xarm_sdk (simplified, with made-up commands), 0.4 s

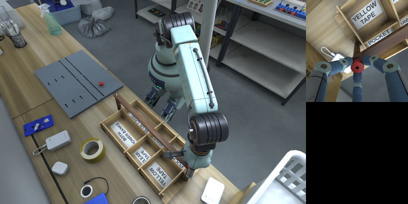R 353 536 173, 0 0 -100, -90 -43 0, 23, tips 0 -18 147, 18 10 147, -17 11 147. Base. Camera 604 620 810, -41 -47 -78, -75 66 0
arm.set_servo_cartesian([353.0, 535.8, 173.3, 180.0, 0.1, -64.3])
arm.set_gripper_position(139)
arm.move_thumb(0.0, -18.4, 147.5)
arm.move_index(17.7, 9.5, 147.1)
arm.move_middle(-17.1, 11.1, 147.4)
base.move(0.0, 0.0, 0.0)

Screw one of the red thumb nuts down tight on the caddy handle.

arm.set_servo_cartesian([352.9, 535.8, 172.1, 179.7, 0.0, -115.3])
arm.set_gripper_position(33)
arm.move_thumb(0.0, -5.3, 141.0)
arm.move_index(1.5, 1.1, 138.3)
arm.move_middle(-1.1, 0.3, 138.0)
